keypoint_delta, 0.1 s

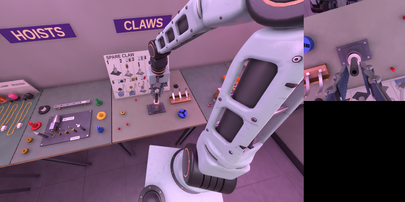R 28 506 392, 0 100 1, -98 0 -20, 28. Camera 1519, 0 83 56, 100 0 0

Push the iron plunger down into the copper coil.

R500490500501500498501500498
